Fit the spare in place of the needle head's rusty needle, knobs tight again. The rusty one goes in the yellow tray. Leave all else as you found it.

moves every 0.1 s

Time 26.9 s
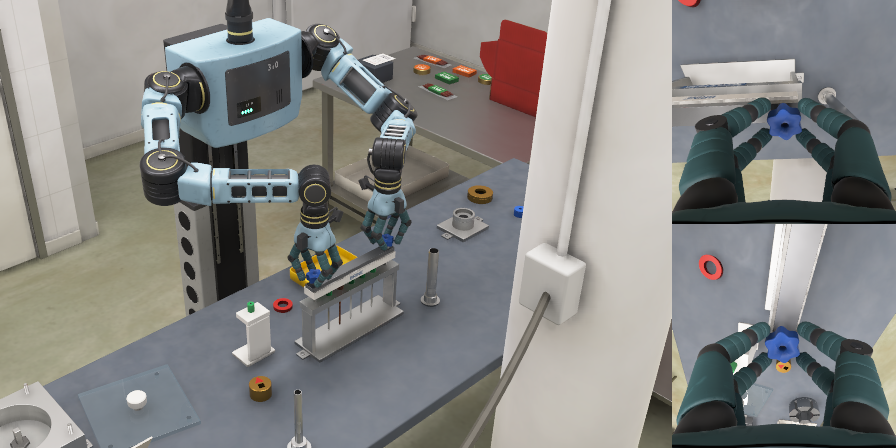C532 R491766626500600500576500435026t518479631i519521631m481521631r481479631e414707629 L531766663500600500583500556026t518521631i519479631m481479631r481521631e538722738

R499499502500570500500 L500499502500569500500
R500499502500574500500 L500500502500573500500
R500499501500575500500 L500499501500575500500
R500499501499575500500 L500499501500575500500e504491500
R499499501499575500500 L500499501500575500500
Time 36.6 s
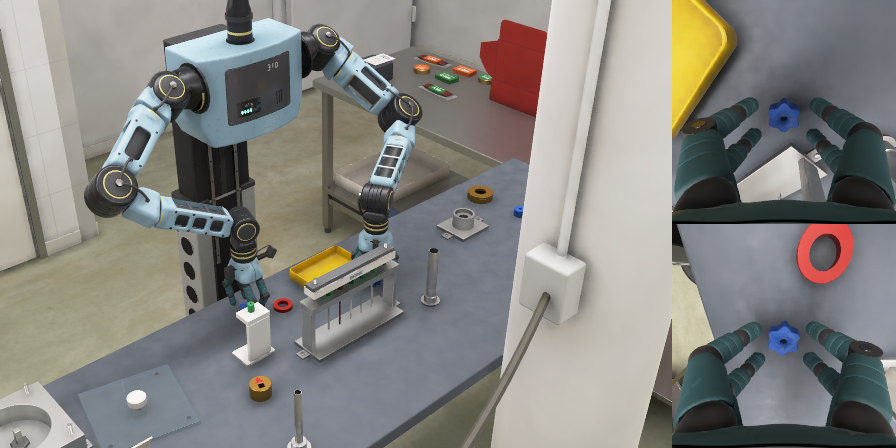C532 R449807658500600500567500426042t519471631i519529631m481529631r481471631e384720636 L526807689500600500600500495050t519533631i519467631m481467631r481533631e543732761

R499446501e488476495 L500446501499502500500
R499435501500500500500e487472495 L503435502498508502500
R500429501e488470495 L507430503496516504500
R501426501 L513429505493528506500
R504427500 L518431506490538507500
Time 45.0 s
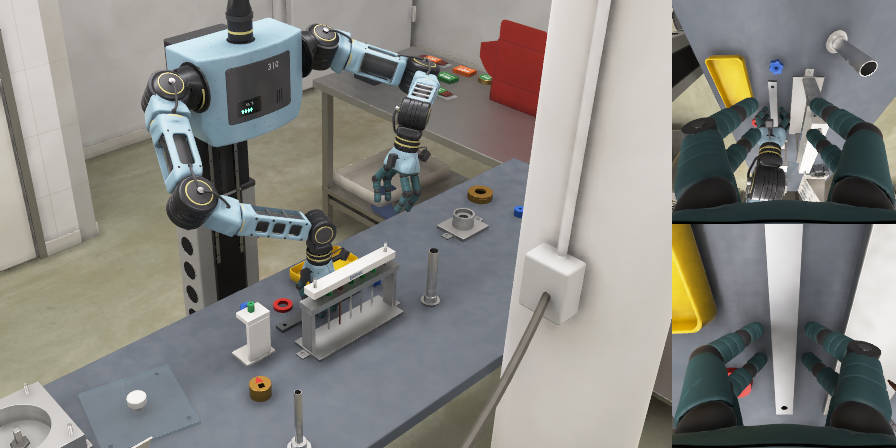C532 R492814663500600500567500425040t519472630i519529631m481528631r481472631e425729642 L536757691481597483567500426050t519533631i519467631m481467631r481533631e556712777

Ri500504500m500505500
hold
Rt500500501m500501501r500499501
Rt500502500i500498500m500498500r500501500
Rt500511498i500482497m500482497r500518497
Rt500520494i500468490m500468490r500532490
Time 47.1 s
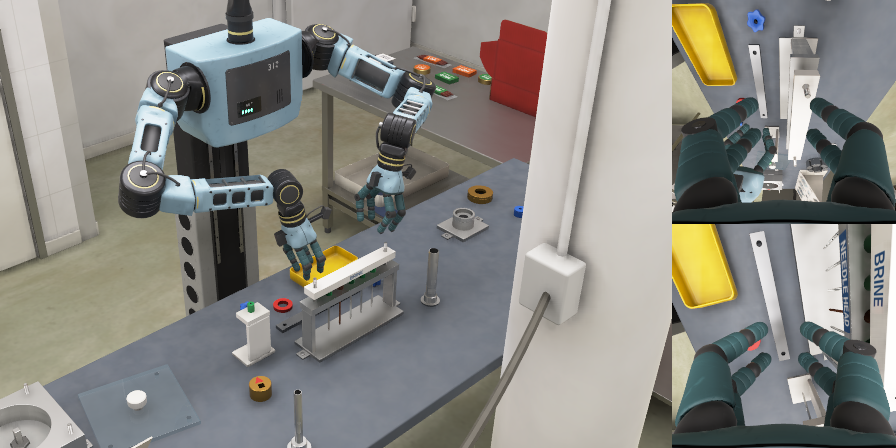C532 R485779654525597505548492413027t519478630i519522630m481521630r481480630e398714631 L524757665480597484567501426050t519533631i519467631m481467631r481533631e549713749

R471454472512520477500t500499501r500497501 L464508441
R473457474513518479500 L465517449
R479465479511515483500 L469522463
R485473484509511487500 L477521475
R492484491505507492500 L486514487
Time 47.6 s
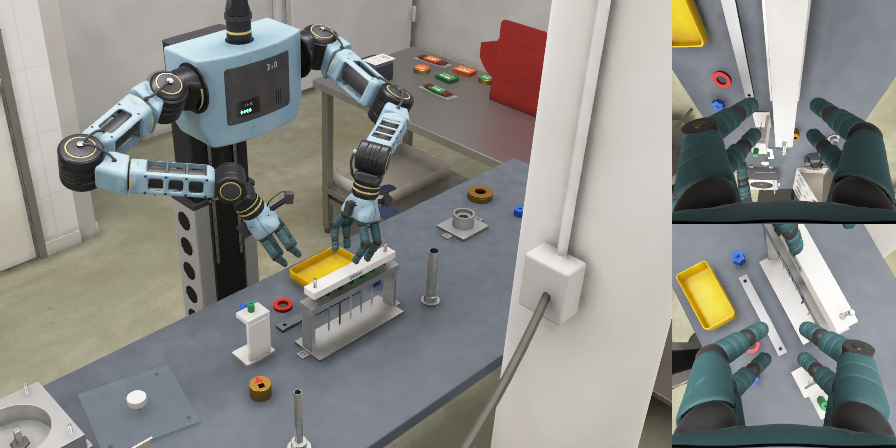C532 R474762644553584511524498403029t519477631i519523631m481523631r481478631e370702637 L510763644481597484567501426050t519533631i519467631m481467631r481533631e534713729

R497492496503503496500 L494508495
R499497500
hold
hold
hold
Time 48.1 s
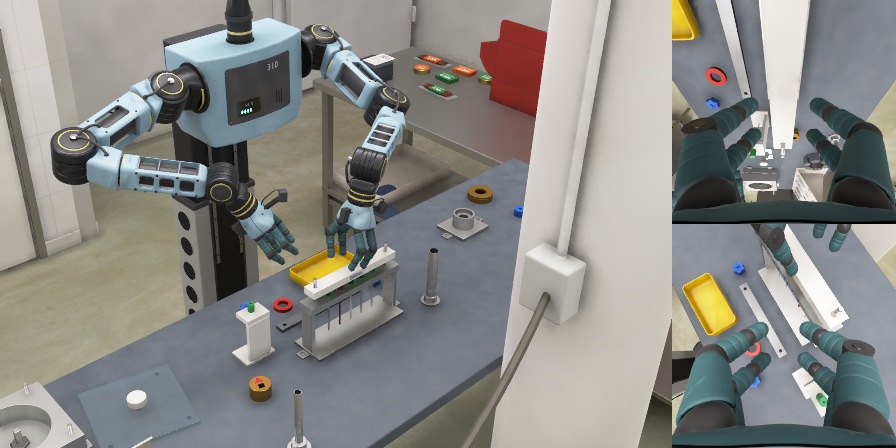C532 R474760642556582512521500402030t519477631i519523631m481523631r481477631e368700639 L509765642481597483567500426050t519533631i519467631m481467631r481533631e533713728

L500499502
hold
R501500503 L501499503
hold
L501499503
hold
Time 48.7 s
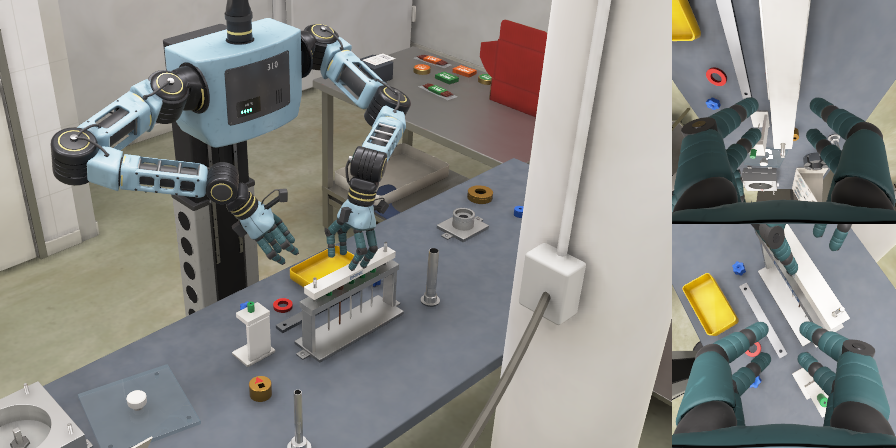C532 R474760643556582512521500402030t519477631i519523631m481523631r481477631e368700639 L509765643481597483567500426050t519533631i519467631m481467631r481533631e533713728

hold
hold
L503506504
L506512507
L506518508
L505519507
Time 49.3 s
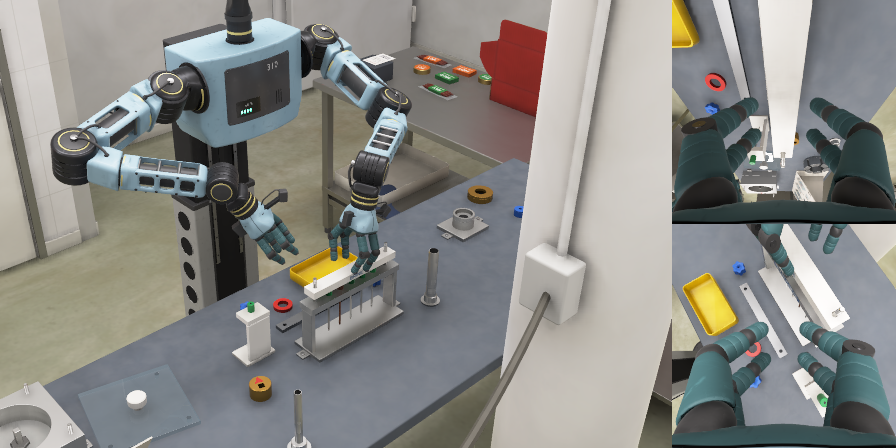C532 R474760643556582512521500402030t519477631i519523631m481523631r481477631e368700639 L510769644481597483567500426050t519533631i519467631m481467631r481533631e534715730

L503519505
L501517503
L500511502
hold
hold
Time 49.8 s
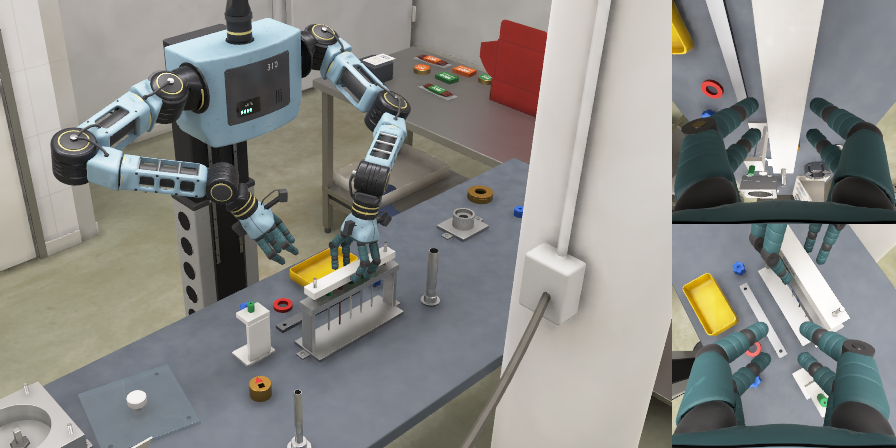C532 R474760643556582512521500402030t519477631i519523631m481523631r481477631e368700639 L511775645481597483567500426050t519533631i519467631m481467631r481533631e533717731

Lt500495500i500505500m500505500r500495500
hold
Lt500495500i500505500m500505500
Lt500494500i500505500m500505500r500495500
Lt500494500i500505500m500505500r500495500
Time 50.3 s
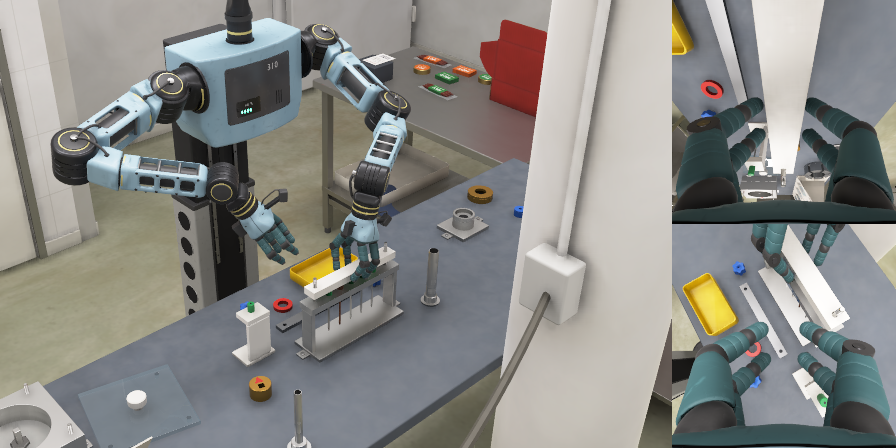C532 R474760643556582512521500402030t519477631i519523631m481523631r481477631e368700639 L511775645481597483567500426037t519526631i519473631m481472631r481528631e533718731

Lt500494500i500505500m500505500r500495500
Lt500497500i500505500m500505500r500495500
Lt500500499i500505500m500505500r500495500
Li500500499m500501500r500495500
Lt500493498i500508498m500508498r500493498
Lt500482494i500523491m500523491r500478491
Lt500474489i500536482m500536481r500465482
Lt500473488i500539479m500539478r500463480
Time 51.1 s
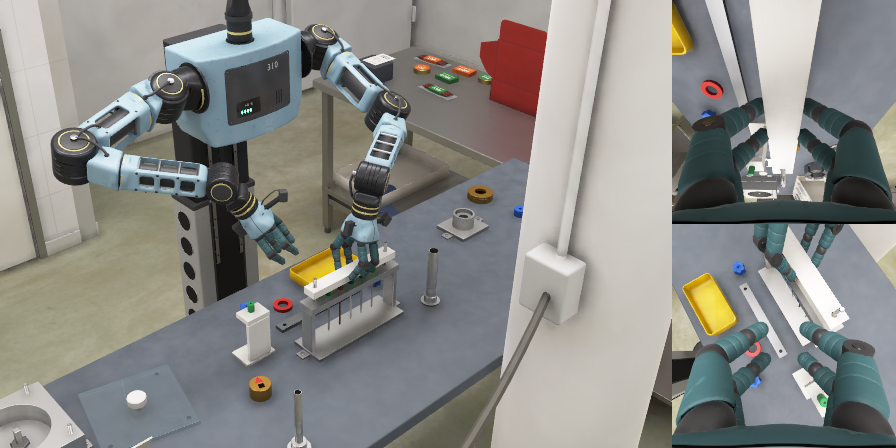C532 R474760643556582512521500402030t519477631i519523631m481523631r481477631e368700639 L511775645481597483567500426027t519521630i519478631m481478631r481521630e533718731

L500499502
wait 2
L500492502
L500485501
L500479501
L500477502
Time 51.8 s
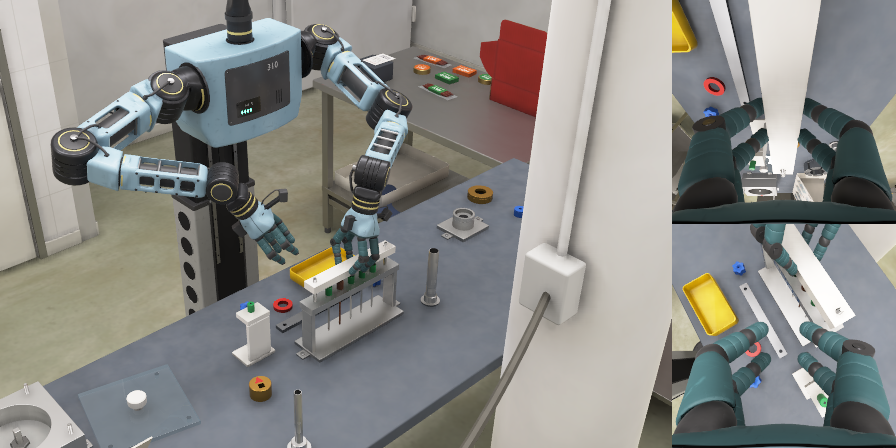C532 R474760643556582512521500402030t519477631i519523631m481523631r481477631e368700639 L511770645481597483567500426027t519521630i519478631m481478631r481521630e534716731

L500476502
L500476502
L501472502
L504469505
L516473516
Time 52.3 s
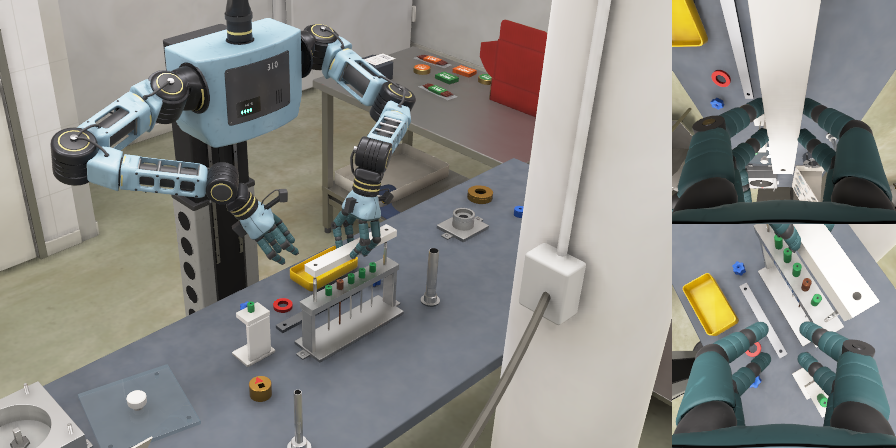C532 R474760643556582512521500402030t519477631i519523631m481523631r481477631e368700639 L512759646481597482567500426027t519521630i519478631m481478631r481521630e536712730

L531481528
L546489540
R503499502 L555494547
R512497501 L559496550
R524496499 L560497551
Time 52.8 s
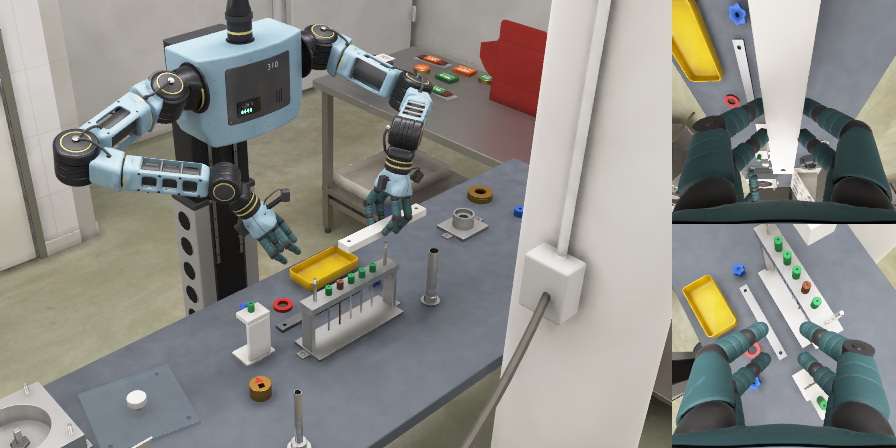C532 R476759643556582512521500402030t519477631i519523631m481523631r481477631e369701638 L532755662481596482567499426027t519521630i519478631m481478631r481521630e548711746

R542495496 L560497551
R558496494 L561498552
R566507494 L560497550
R565518496 L556497548
R552525497 L546497540
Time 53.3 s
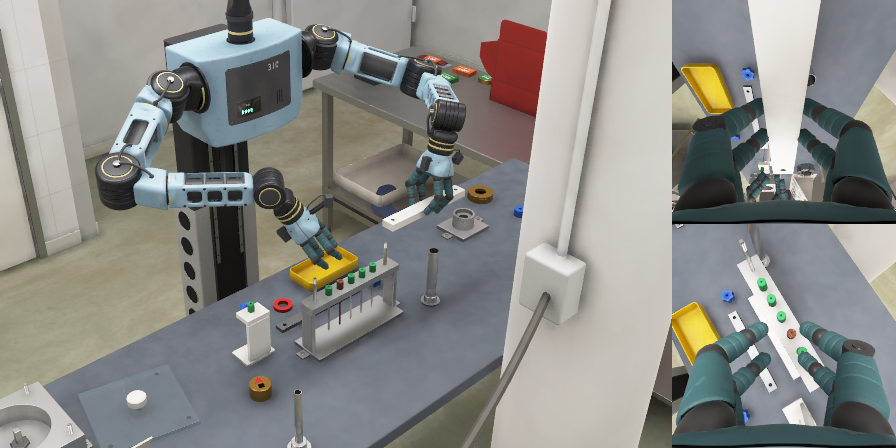C532 R500762640555582513521501402030t519477631i519523631m481523631r481477631e391711631 L557754683481596482567500426027t519521630i519478631m481478631r481521630e556709767

R537523498 L533498531
R519516499 L518498518t500475489m500538479r500464480
R507508500
hold
hold
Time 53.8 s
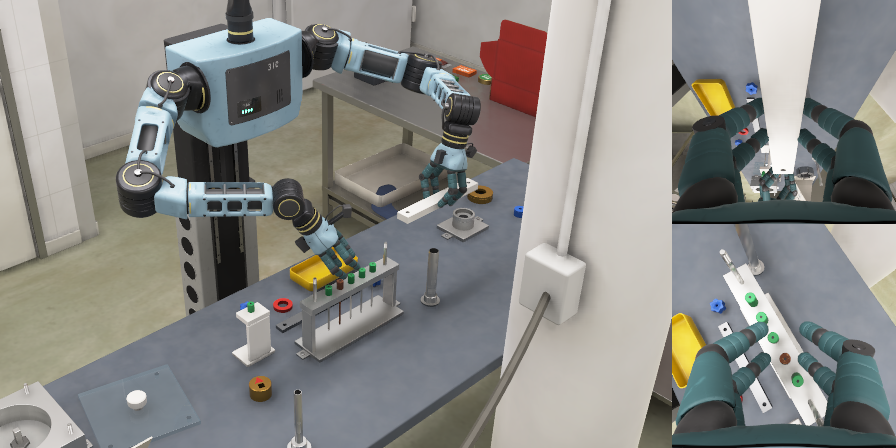C532 R508768640556582512521500402030t519477631i519523631m481523631r481477631e400715631 L564754689481597482567500426027t519521630i519478631m481478631r481521630e557708773

hold
hold
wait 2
R498499500 L498499500
R498499499
hold
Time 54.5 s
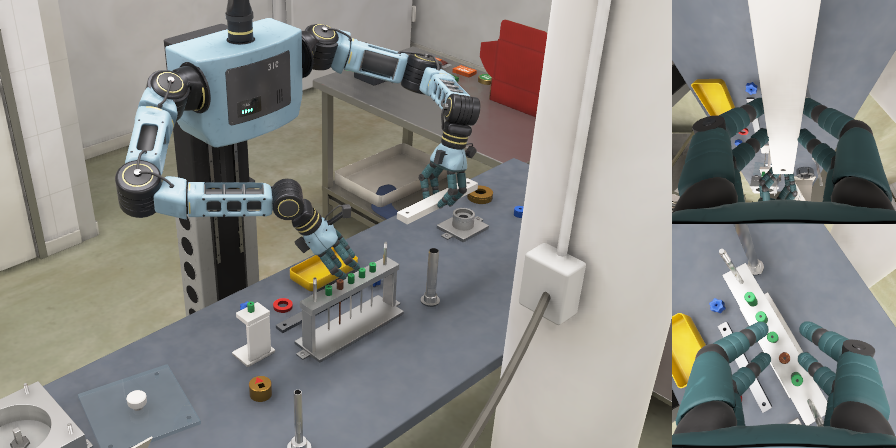C532 R508768639556582512521500402030t519477631i519523631m481523631r481477631e400715631 L564754689481597483567500426027t519521630i519478631m481478631r481521630e557708773

hold
hold
R499507501
R499514501
R499518501
R499518501
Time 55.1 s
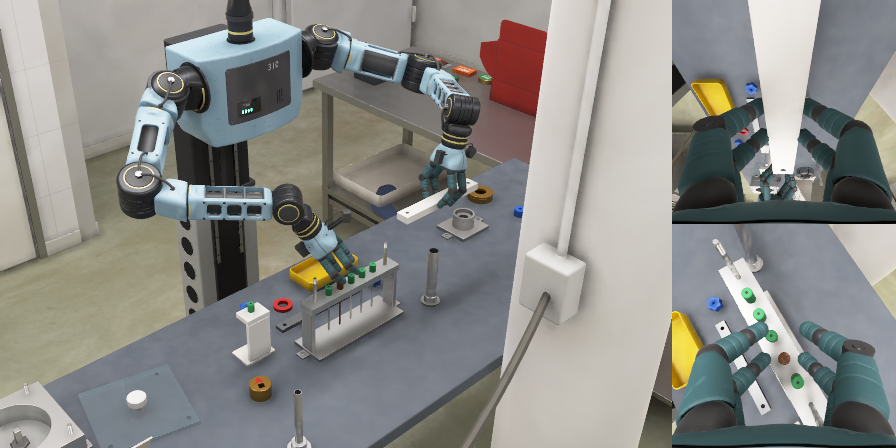C532 R508771639556582512521500402030t519477631i519523631m481523631r481477631e400717632 L564754689481597483567500426027t519521630i519478631m481478631r481521630e557708773

R498517501
R498515501
R499509501
hold
R499501501
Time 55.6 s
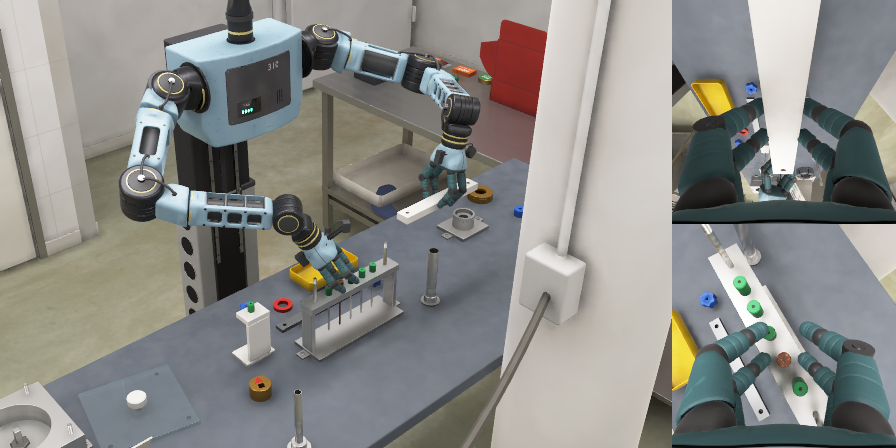C532 R507777639556582512521500402030t519477631i519523631m481523631r481477631e401719633 L564754689481597483567500426027t519521630i519478631m481478631r481521630e557708773

Rt500505500i500495500m500495500r500505500
hold
Rt500505500i500495500r500505500
Rt500505500i500495500m500495500r500505500 Lt499475490
Rt500505500i500495500m500495500r500505500
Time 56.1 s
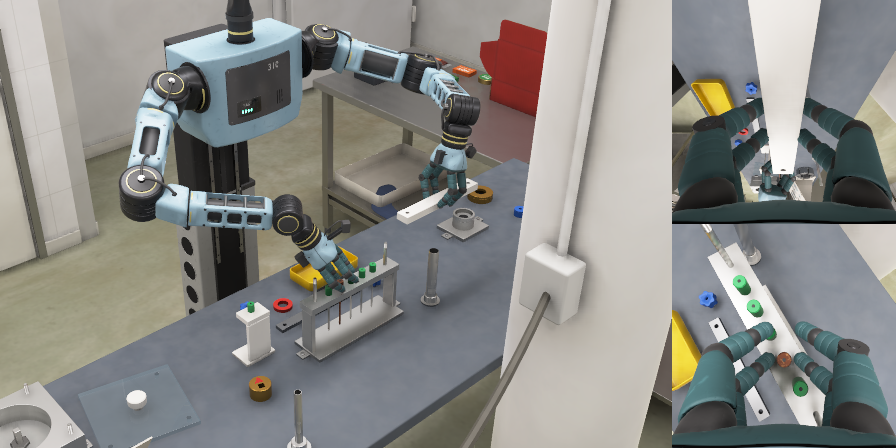C532 R507777639556582512521500402019t519483631i519518631m481518631r481483631e401719633 L564754689481597483567500426027t519521630i519478631m481478631r481521630e557708773

Rt500505500i500495500m500495500r500505500
Rt500505500i500495500m500495500r500505500
Rt500505500i500495500m500501500r500501500
Rt500505500i500495500m500501500r500500499
Rt500505500i500495500
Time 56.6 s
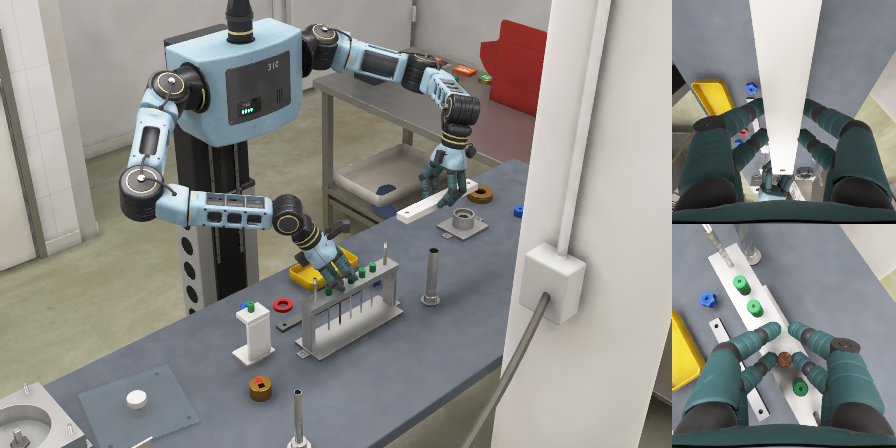C532 R507777639556582512521500402004t519491631i519511631m481516632r481485632e401719633 L564754689481597483567500426027t518521630i519478631m481478631r481521630e557708773

Rt500505500i500495500
Rt500504500i500495500m500499500
Rt500502499i500497498m500495498r500504499
Rt500504497i500493496m500490496r500508497
Rt500502498i500496497m500494498r500505499
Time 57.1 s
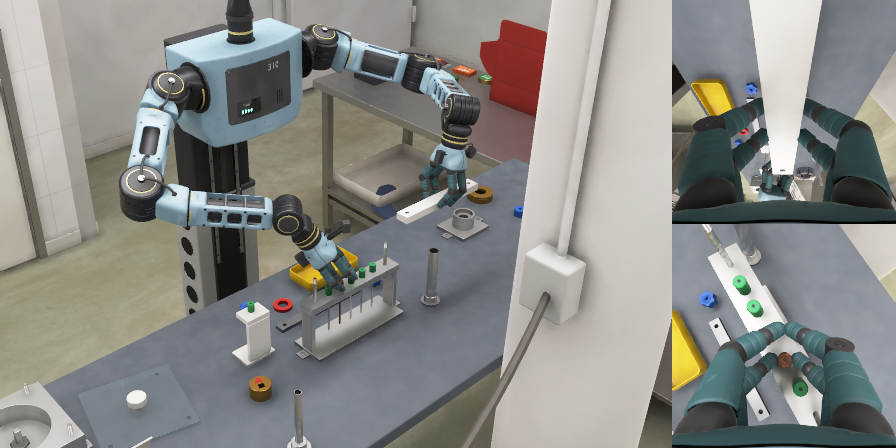C532 R507777639556582512521500402000t519494631i519507631m481515631r481486631e401719633 L564754689481597483567500426027t518521630i519478631m481478631r481521630e557708773

hold
hold
hold
R499488501
R499476501
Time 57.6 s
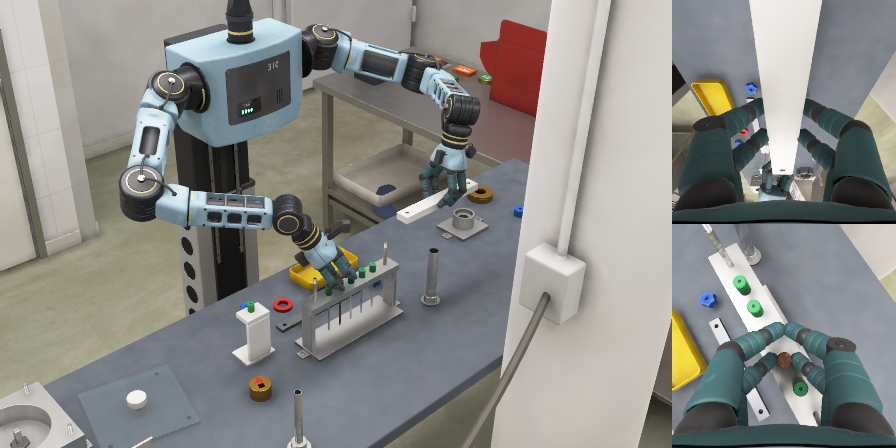C532 R507776639556582512521500402000t519494630i519507630m481515631r481486631e401718633 L564754689481597483567500426027t518521630i519478631m481478631r481521630e557708773

R499461500e499484494
R499452500e499480493
R499446501
R499444502
R497444504
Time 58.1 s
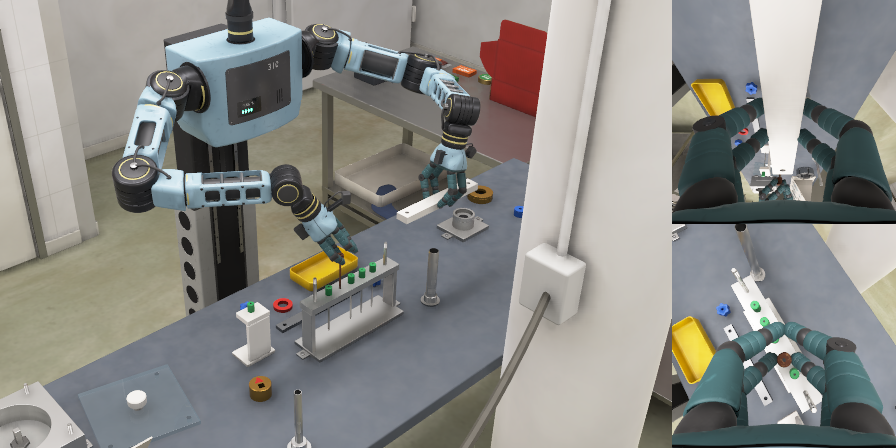C532 R507757639556582512521500402000t519494630i519507630m481515631r481486631e400711630 L564754689481597483567500426027t518521630i519478631m481478631r481521630e557708773

R492449509500498500500
R480464524501496499500
R469481541502493498500
R469501557504489496500
R478515566505486495500 Lt500476490r500463479
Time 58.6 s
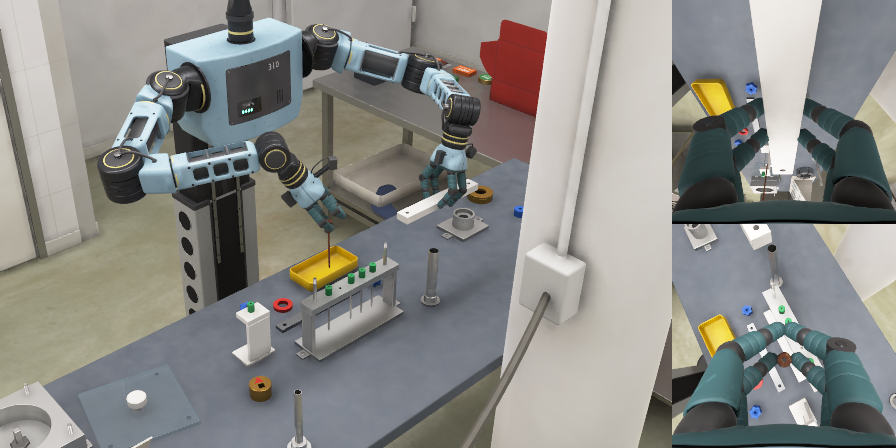C532 R499743651557580517527500404000t519494630i519507630m481515631r481486631e392706630 L564754689481597483567500426027t518521630i519478631m481478631r481521630e557708773

R490526571506483493500
R499531572507481492500
R504533572507481490500
R505533572507481489500t500501499e517528507
R505532573507482488500
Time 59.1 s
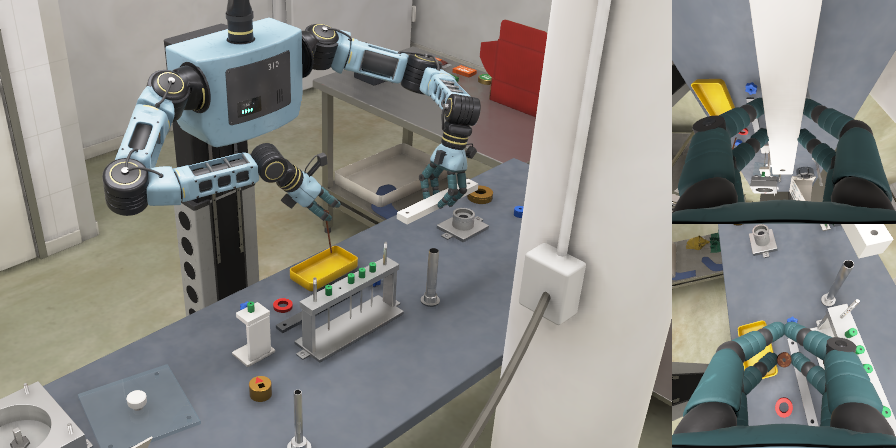C532 R498755681559571538551504414000t519494630i519507630m481515631r481486631e394716632 L564754689481597483567500426027t518521630i519478631m481478631r481521630e557708773

R504533571506483487500i500497499
R503538563505485488500t500502500
R502541552504488490500i500497499
R501541534503492493500
R499536519t500502499
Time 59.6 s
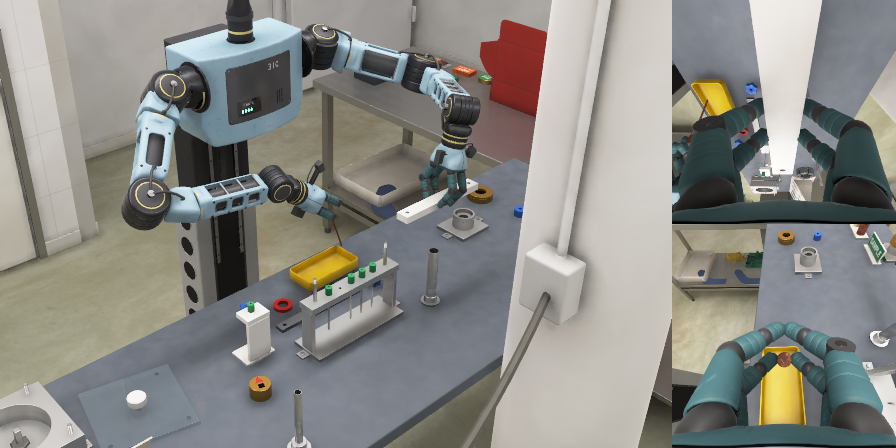C532 R500771706559559555568500427000t519494631i519507630m481515631r481486631e401729638 L564754689481597483567500426027t518521630i519478631m481478631r481521630e557708773

R498524508
R498512503
hold
hold
hold
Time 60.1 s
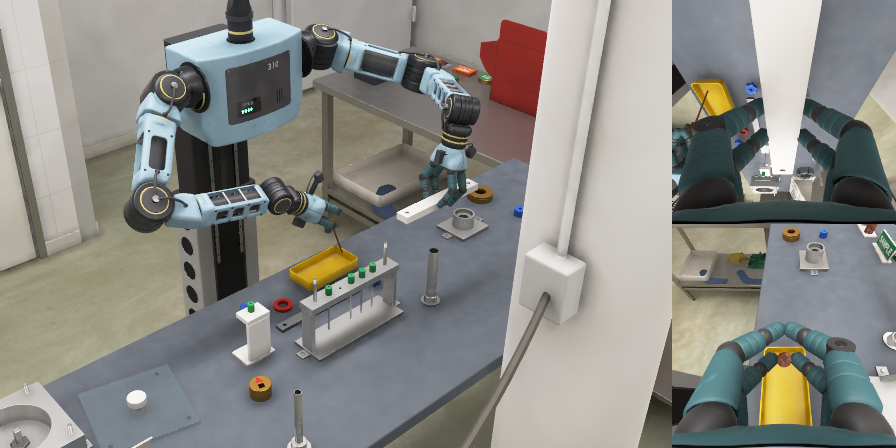C532 R500777707559557556569500427000t519494630i519507630m481515631r481486631e402731640 L564754689481597483567500426027t518521630i519478631m481478631r481521630e557708773

R499507500
R499515499500499500500
R499519499
R498518498
R494516496498500502500
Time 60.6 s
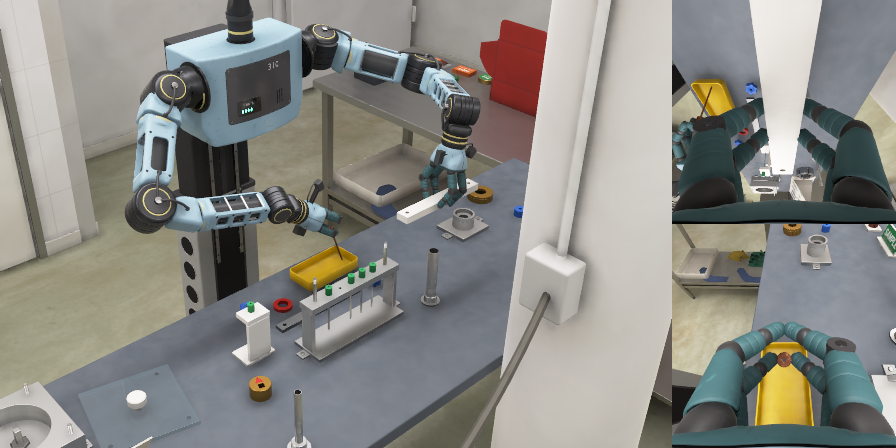C532 R500783707559557557570500428000t519494630i519507630m481515631r481486631e402732640 L564754689481597483567500426027t518521630i519478631m481478631r481521630e557708773

R489515492496500504500
R484516486494500507500
R481519483492500509500
R481522483491500509500 Lt500476491i499538479m499538478r499463479
R482525484491500509500
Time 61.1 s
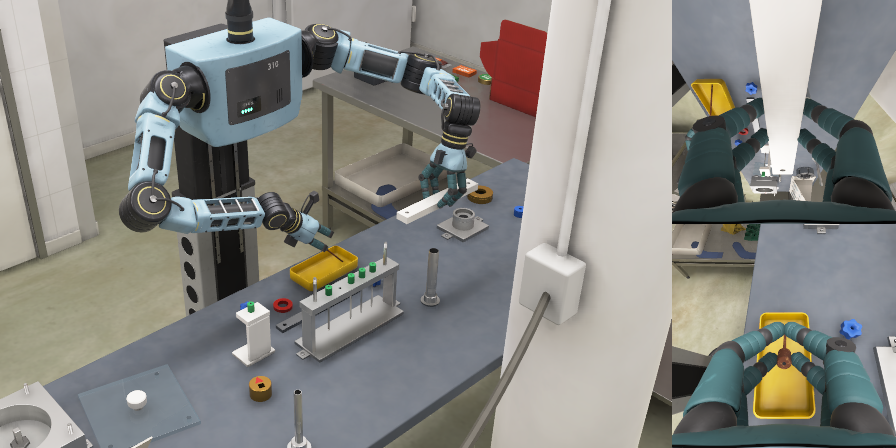C532 R493792700552569551570500428000t519494630i519507630m481514631r481486631e400731640 L564754689481597483567500426027t518521630i519478631m481478631r481521630e557708773

R484528486491500509500
R486529488491500509500
R490527492492500508500
R492524494494500506500
R494520497495500505500
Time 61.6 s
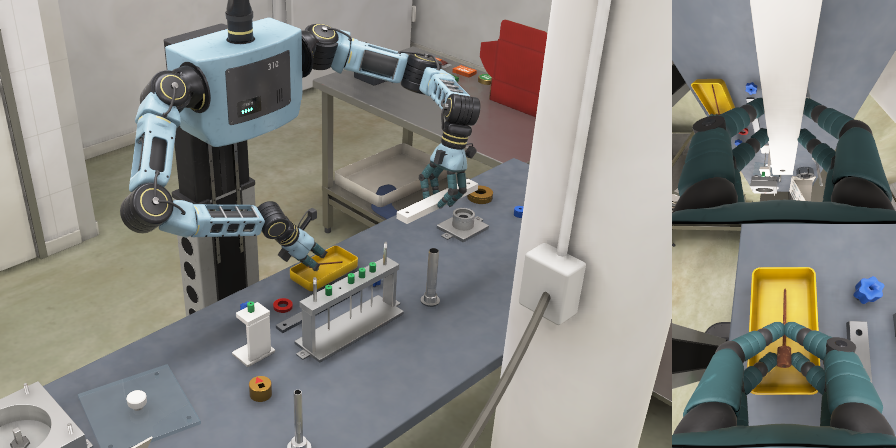C532 R489804696544579542570500428000t519494630i519507630m481514631r481486631e400732641 L564754689481597483567500426027t519521630i519478631m481478631r481521630e557708773

R496518498496500504500
R497512499t500498500i500500499m500498499r500502499
R498506499t500491501i500507501m500503500r500497500
Rt500487500i500512500m500506500r500494500
Rt500488500i500512501m500506500r500494500
